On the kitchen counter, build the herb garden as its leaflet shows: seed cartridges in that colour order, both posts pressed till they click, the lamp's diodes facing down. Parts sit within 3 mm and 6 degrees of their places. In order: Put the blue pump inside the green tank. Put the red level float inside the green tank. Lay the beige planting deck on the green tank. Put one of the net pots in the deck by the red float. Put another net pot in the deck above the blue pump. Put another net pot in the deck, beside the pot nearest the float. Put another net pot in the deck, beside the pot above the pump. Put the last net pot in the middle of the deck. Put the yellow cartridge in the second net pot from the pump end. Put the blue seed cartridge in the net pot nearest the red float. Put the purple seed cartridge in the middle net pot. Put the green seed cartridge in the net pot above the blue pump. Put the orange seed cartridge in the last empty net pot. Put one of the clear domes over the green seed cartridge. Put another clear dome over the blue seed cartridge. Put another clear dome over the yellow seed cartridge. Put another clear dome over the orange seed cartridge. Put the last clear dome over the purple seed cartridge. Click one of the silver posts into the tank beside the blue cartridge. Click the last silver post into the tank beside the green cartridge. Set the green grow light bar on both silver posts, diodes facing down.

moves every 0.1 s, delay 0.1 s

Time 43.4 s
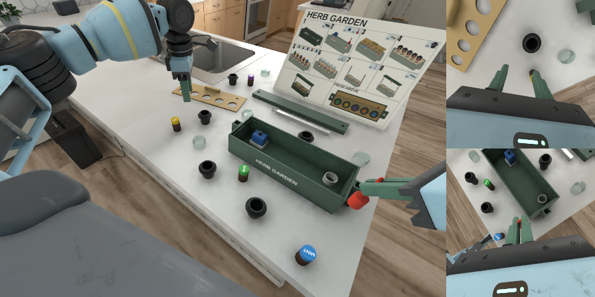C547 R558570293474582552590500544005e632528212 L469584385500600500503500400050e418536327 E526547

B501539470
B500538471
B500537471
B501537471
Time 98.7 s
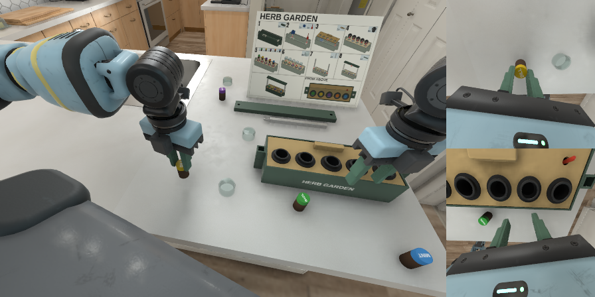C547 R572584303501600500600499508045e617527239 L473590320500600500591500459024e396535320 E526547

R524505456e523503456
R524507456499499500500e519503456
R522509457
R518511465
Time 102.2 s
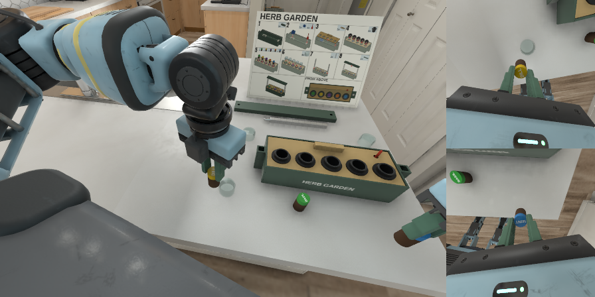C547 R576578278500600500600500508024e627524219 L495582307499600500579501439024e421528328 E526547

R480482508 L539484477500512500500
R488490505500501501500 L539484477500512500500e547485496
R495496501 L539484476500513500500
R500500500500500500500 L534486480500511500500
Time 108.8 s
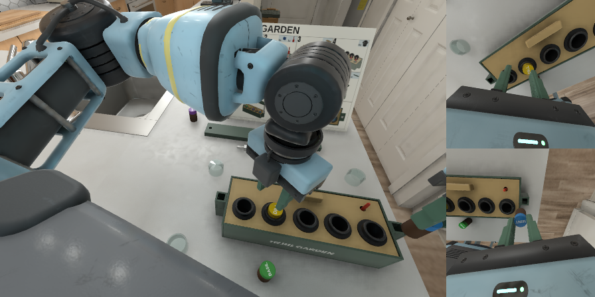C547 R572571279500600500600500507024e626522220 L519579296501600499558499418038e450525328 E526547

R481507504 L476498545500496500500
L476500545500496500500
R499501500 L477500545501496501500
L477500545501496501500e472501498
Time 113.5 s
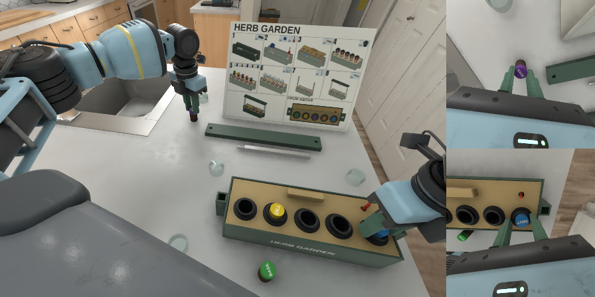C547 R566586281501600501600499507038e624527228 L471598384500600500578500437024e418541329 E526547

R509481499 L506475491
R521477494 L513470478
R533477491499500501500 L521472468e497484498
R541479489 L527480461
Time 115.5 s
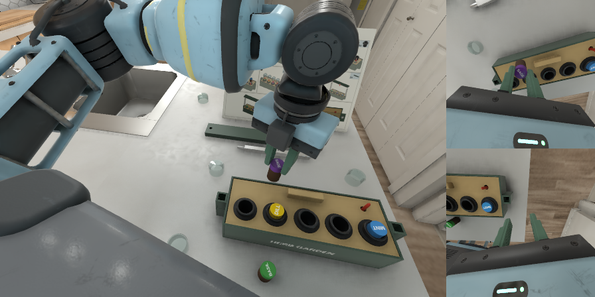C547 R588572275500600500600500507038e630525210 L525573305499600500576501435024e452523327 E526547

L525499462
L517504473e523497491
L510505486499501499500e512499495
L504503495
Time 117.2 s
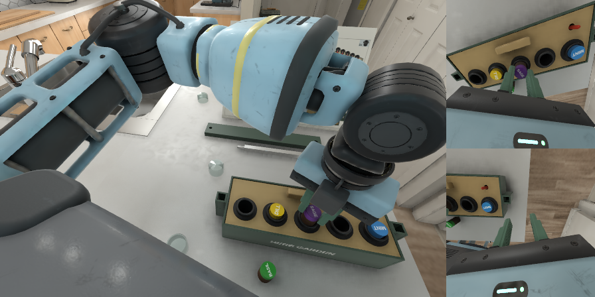C547 R587571275500600500600500507038e630525209 L537583287500600500576500434024e469525322 E526547

L500507501
hold
L500501500
hold
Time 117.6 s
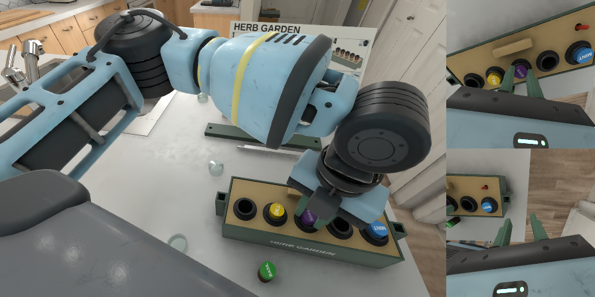C547 R587571275500600500600500507038e630525209 L537586287500600501576500434024e469527323 E526547

hold
hold
R500500500500500500514 L500500500500500501513
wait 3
R495501500500498500500 L499495500
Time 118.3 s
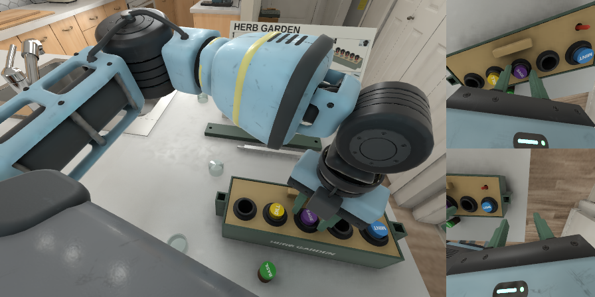C547 R587571275500600500600500507052e630525209 L537586287499600501576501434037e469527322 E526547

R487503499500495500500 L499487500
R475506497500492500500 L496481509501500499500
R463508496500488500500 L489480525502500497500e476487506
R455510496500485500500 L482486540504500496500
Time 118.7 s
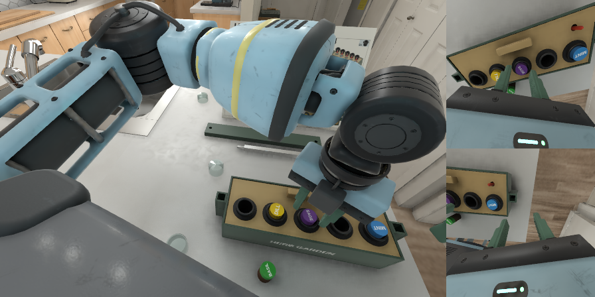C547 R581572274500600500599500514052e629525212 L536581289500600501576501435037e468525323 E526547

R452511496500484500500 L478493548505499496500
R452512495500484500500e485494533 L477499550505499496500
R452511494500484500500 L478499551505500495500
R452511494500484500500 L478499551505500495500
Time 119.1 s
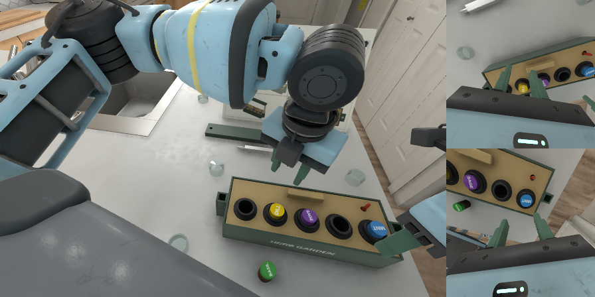C547 R561578273500600500593500537052e624523225 L527578308506600508576500435037e451524327 E526547

R452511495500484501500 L477499551506500496500e462503503
R453511495500484501500 L477499551506499496500e464503501
R453511494500484500500 L478499551506499495500e466507500
R453512494500484500500 L478499551506500495500e469508499
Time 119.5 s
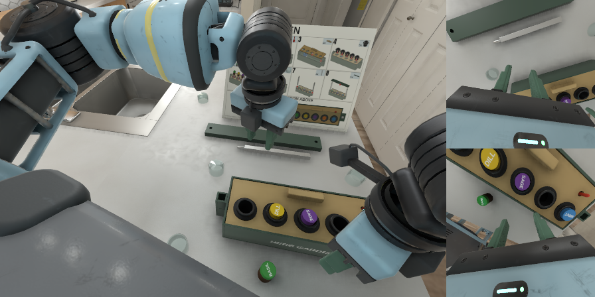C547 R540582270500600500581500558052e613522242 L517577330513598515576500435037e434526329 E526547

R453514495500484501500 L478499551506500495500e470505497
R462516495499487501500 L477501551505499496500
R475515497500492500500 L478498551506499496500
R488513497500496500500 L478500550506500496500
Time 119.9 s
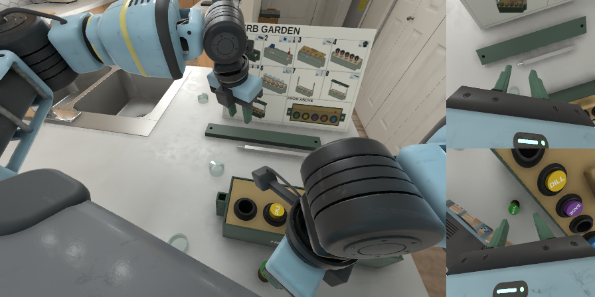C547 R521589268500600500566500575052e598523258 L508578353520595523577500436037e421530328 E526547

R496505499 L478498551506500495500
L478498551505499495500
L477499551506499495500e489506498
L477499550506499496500e492503498
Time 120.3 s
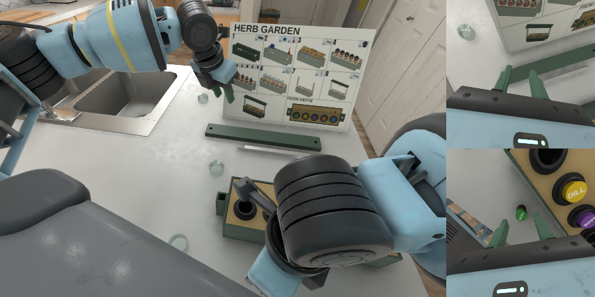C547 R518592267500600500563500578052e595525261 L497578375526592531577500436037e414534327 E526547

L477498550506499496500
L478498551506500495500
L478502551506500495500
L480509548506499495500
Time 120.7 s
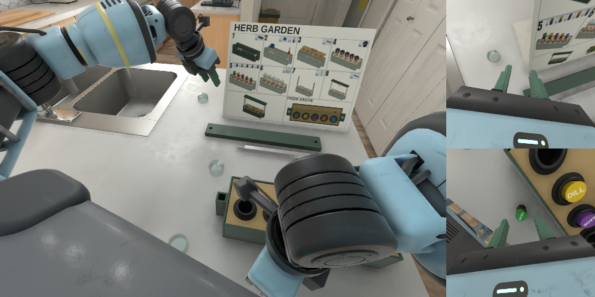C547 R518592267500600500563500578052e595525261 L487577398531587538577500436037e412536327 E526547

L482521543505499496500
L487529531503500497500
L495529515502500499500
L499521504e501506501
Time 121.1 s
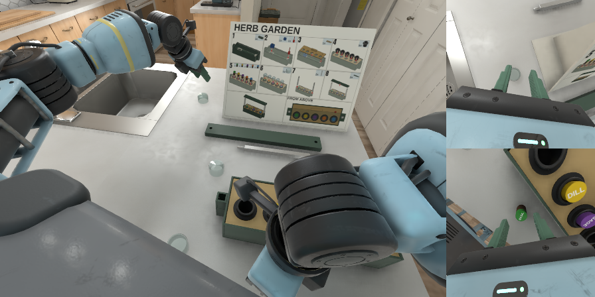C547 R518592267500600500563500578052e595525261 L479585415536582544577500437037e415543328 E526547

L501509500
hold
hold
hold
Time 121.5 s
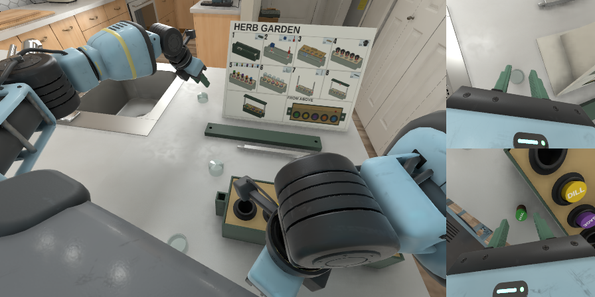C547 R518591267500600500563500578052e595525261 L478590416536582545577500437037e416544328 E526547

R501506500
R501511500
R500513501
R500512501
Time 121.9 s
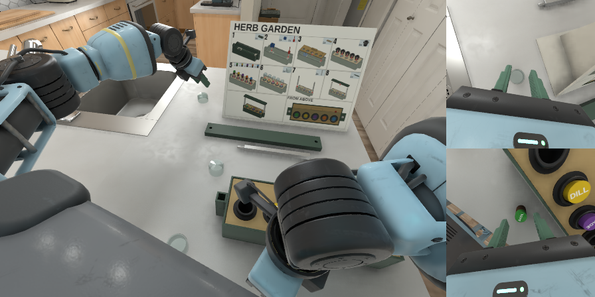C547 R518594267500600500563500578052e595526261 L478590416536582545578500437037e416544328 E526547

R500507500
hold
hold
hold
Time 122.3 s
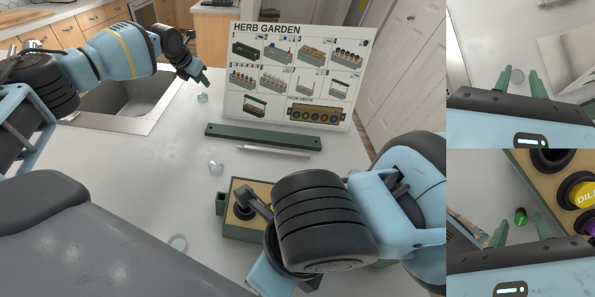C547 R518597267500600500563500578052e595528261 L478590416536582545578500437037e416544328 E526547

hold
R500500500500501501460
R500500500500501501460
R500500500500500500460
R500500500500499500470
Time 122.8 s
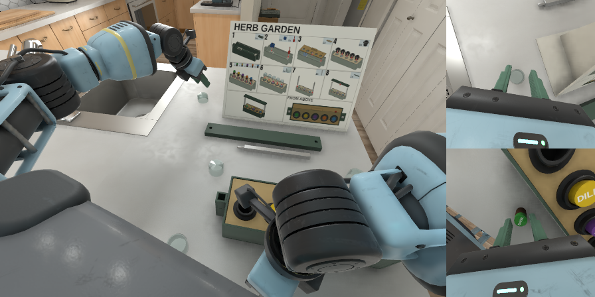C547 R518597267499600500564500577029e595529261 L479590416536582545578500437037e416544328 E526547

hold
hold
R500495500e498493499
R500485500
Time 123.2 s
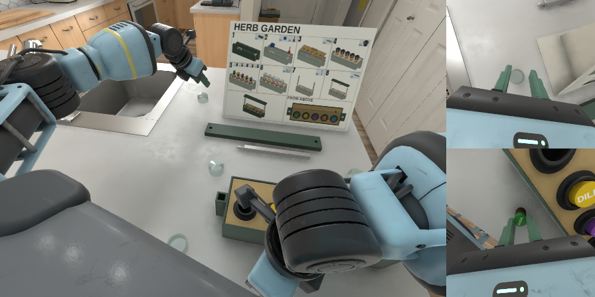C547 R518597267499600500563500578024e595529261 L479590416536582545578500437037e416544328 E526547

R499471502
R498459506
R495455514500501499500
R491460526
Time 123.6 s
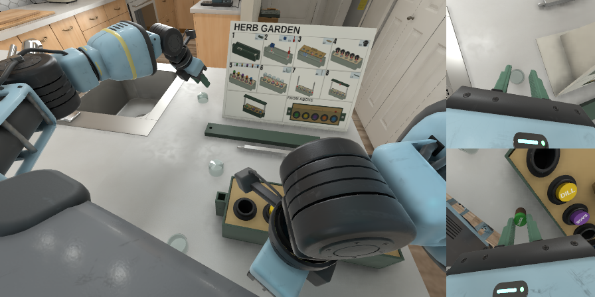C547 R517585268499600500563500577024e595521259 L478590416536582545578500437037e416544328 E526547

R487471537500501500500
R484483545500502500500
R486494541e478500512
R490503530e485501508
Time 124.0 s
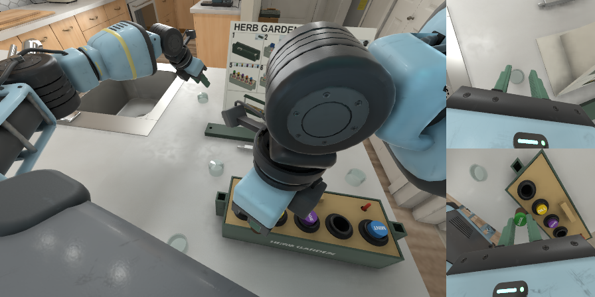C547 R512572283500600499565501576024e588517262 L479590416536582545578500437037e416544328 E526547

R494506517
R498504507
hold
hold
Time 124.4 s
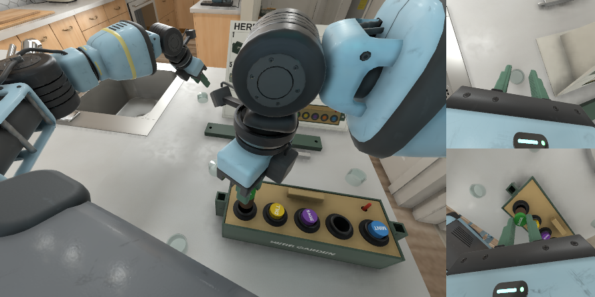C547 R509573292500600500565500576024e582517265 L479590416536582545578500437037e416543328 E526547

hold
hold
R501504499500501501500 L499504499500500499530
R501508498499501502500 L499508499
R501510499499500502500 L498512500
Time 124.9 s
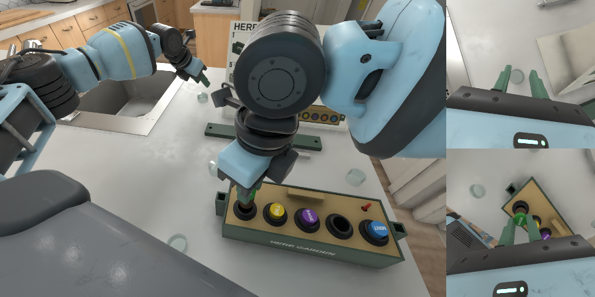C547 R509574292500600500566500575024e583517265 L478590416536582545577500437046e415544328 E526547

R501510500 L498513500
R500512501 L498516500
R499515500 L500516500
R500517500 L500516500
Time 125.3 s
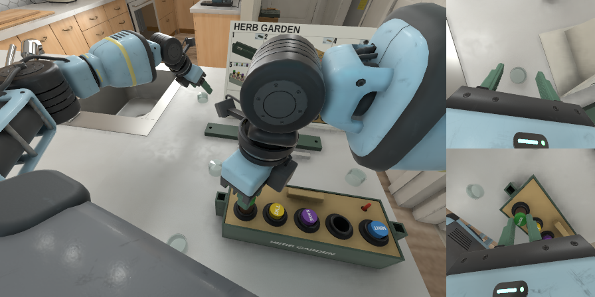C547 R510578291498600499566502575024e584521265 L478596416537582545578500437067e415547328 E526547

R501516500 L500516500
R500512500 L500513500
R500507500 L500511499
R500503500 L500506500
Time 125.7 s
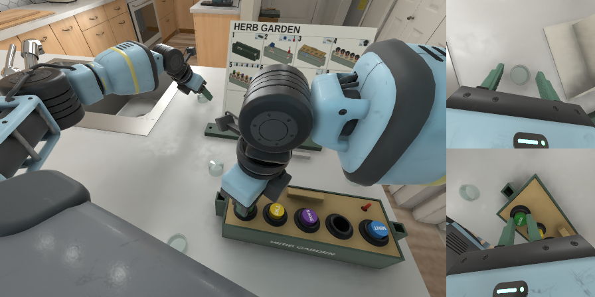C547 R510585291498600499566502575024e584524266 L478603416537582545578500437067e415550328 E526547

hold
hold
hold
hold
R500501500500500500514 L500500500500500500460
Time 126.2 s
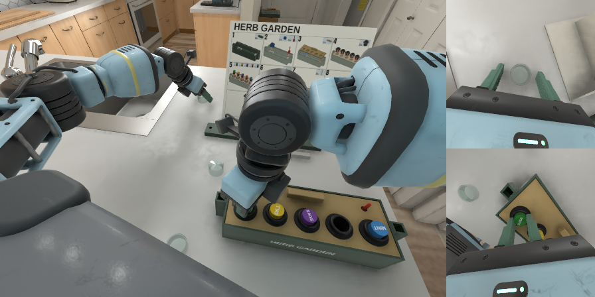C547 R510586291498600499566502575024e585525266 L478604416537582545577500437067e415551328 E526547

L500500500500500500460
R500500500 L500500500500500500460
L500500500500500500460
L500500500500500500490
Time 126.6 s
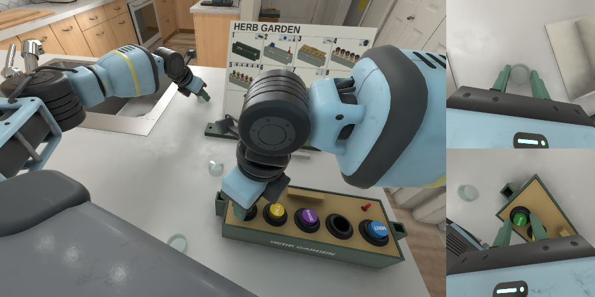C547 R510586291498600499566502575038e585525266 L478604416537582545577500437041e415551328 E526547

L500500500500500500490
R500496500 L500494498500500500490
R500488500 L500485495500501500500
R509483498501503500500e508488492 L500477484500503500500e483486495
R524483495502508501500e524487483 L499475466500505500500e470484491
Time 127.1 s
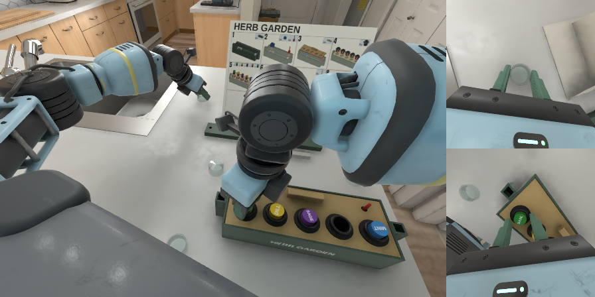C547 R510583291498600499566502575038e584524266 L478601415537582544577500436041e414549327 E526547

R537486492503513503500e537492476 L503477454500507500500e465487487
R545490491503516503500e544497470 L508483449499508500500
R548494491503516503500e544499466 L518485452499509500500
R548495491503516502500e541500463 L530485459499510500500
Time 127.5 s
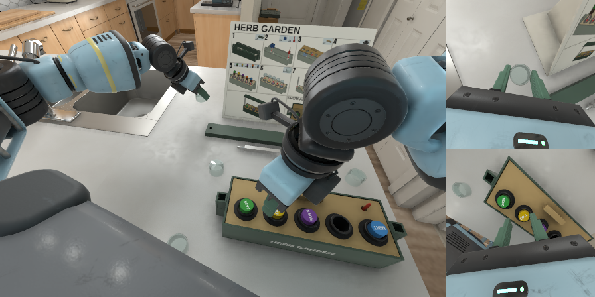C547 R524577289495600504578501563038e599520256 L479592398541581541571500430041e401544323 E526547

R549495491503517502500e538501460 L541484467499510500500
R549496491504517502500e535504457 L547485474500509500500
R549496491504516501500e531504456 L549486478500508500500
R549495491504516501500e527503454 L550487479500508500500
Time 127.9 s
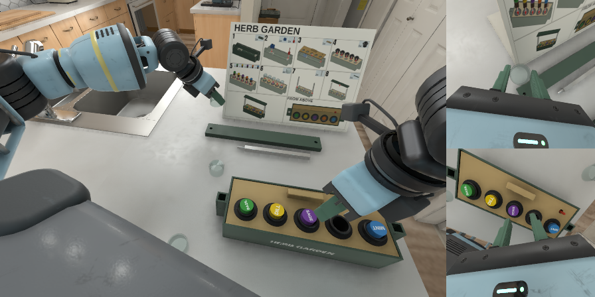C547 R546576285493599512591502541038e616522238 L495586383546582535561500420041e404541324 E526547

R548494491504517501500e523504454 L549486480500508500500
R549494491504517500500 L549485481500508500500
R549496491504516500500 L549488480500508500500
R550495491504516500500 L550487481500508500500
